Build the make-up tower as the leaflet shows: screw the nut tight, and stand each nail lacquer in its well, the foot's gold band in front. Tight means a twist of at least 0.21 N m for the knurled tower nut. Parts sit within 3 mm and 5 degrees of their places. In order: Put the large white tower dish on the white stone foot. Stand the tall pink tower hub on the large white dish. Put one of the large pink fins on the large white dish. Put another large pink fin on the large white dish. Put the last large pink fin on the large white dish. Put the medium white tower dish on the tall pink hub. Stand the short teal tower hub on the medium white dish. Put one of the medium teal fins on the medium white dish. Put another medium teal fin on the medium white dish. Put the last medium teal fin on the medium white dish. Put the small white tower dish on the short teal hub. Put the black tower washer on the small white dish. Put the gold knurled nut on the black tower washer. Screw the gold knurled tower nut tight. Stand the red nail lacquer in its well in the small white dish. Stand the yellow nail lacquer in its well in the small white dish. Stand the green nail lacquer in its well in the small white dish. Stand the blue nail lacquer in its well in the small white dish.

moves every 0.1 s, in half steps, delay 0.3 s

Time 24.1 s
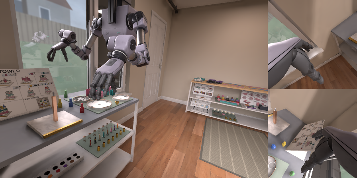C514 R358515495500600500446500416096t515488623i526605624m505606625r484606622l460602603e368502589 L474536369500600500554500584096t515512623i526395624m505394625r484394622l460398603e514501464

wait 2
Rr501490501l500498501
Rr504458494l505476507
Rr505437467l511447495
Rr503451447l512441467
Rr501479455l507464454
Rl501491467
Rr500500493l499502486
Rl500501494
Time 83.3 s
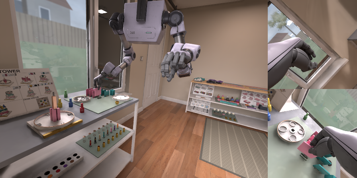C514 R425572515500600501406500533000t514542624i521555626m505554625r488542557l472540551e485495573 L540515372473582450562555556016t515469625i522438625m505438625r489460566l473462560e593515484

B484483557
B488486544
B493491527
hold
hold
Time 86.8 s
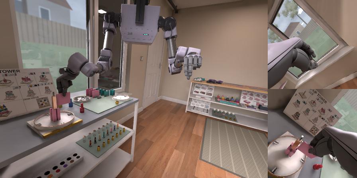C514 R405557419496600501412496547000t515542624i521555625m505554625r488543556l472540551e448514486 L566515396487582444545555570016t515469625i522438625m505438625r489460566l473462560e589515515

R502516499
R499526498
R500536500
R500544500
R500546500
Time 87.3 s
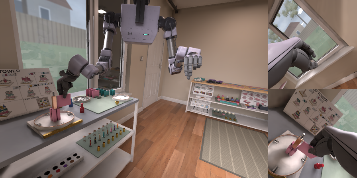C514 R405561418496600501412496548000t515542624i521555625m505554625r488543556l472540551e449514485 L566515396487582444545555570016t515469625i522438625m505438625r489460566l473462560e589515515

R499542498
R499534498
R499524498
R499522498
R500520500
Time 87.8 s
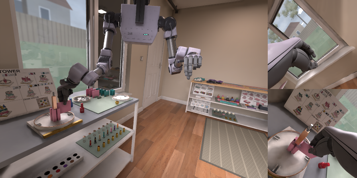C514 R405572418496600501412496548000t515542624i521555625m505554625r488543556l472540551e449513484 L566515396487582444545555570016t515469625i522438625m505438625r489460566l473462560e589515515

R500518500
R500512500
hold
hold
Rt504523490i499487495m500489494
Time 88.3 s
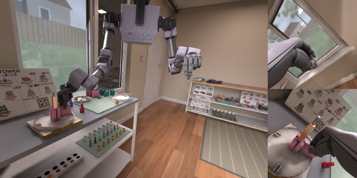C514 R405577418496600501412496548000t515542624i521555625m505554625r488543556l472540551e449513483 L566515396487582444545555570016t515469625i522438625m505438625r489460566l473462560e589515515

Rt501508497i500496498m500496498
Rt500499500i500501500m500501500
hold
Ri500501500m500501500
Rt500500499m500501500
Rt500498500i500503500m500503500
Rt500492500i501507500m500507500r500499503l500499502
Rt501490500i501508500m500508500r500497506l500499504
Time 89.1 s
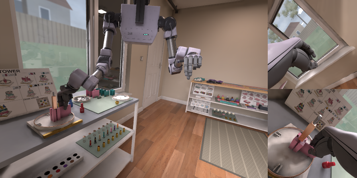C514 R405577418496600501412496548002t514539625i521557626m505556625r488543556l472540551e449513483 L566515396487582444545555570016t515469625i522438625m505438625r489460566l473462560e589515515

Rt501493500i500504500m500504500r500497507l500499504
Rt500497500r500499506l500499504
Ri500499500r500500504l500499504
Rl500499503
Rr500500502l500499502
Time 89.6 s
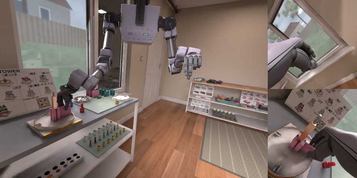C514 R405577418496600501412496548019t515530625i522564625m505563625r489540563l473539556e449513483 L566515396487582444545555570016t515469625i522438625m505438625r489460566l473462560e589515515

hold
hold
R500476500
R501454504
R503440525502500499500
R508446551505500496500
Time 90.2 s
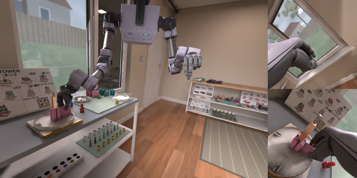C514 R405576418496600501412496548019t515530625i522564625m505563625r489540566l473538559e449513484 L566515396487582444545555570016t515469625i522438625m505438625r489460566l473462560e589515515

R512468581506500495500
R515492598506500495500
R517506609506502495500
R517506609506502495500
R516506607506500495500
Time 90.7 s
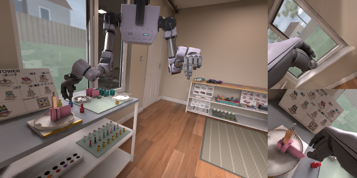C514 R407565433499600503412497548019t515530625i522564625m505563625r489540566l473538559e449518499 L566515395487582444545555570016t515469625i522438625m505438625r489460566l473462560e589515515

R516506610508500494500
R516508607507502492500
R516506607507502492500
R516506607506500495500
R516506607506500495500
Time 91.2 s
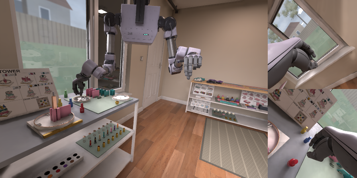C514 R412567461504600508412499548019t515530625i522564625m505563625r489540566l473538559e452519524 L566515396487582444545555570016t515469625i522438625m505438625r489460566l473462560e589515515

R516506607506500495500
R515506605506500495500
R515506605508502494500
R517506609508502494500
R515504605506500495500
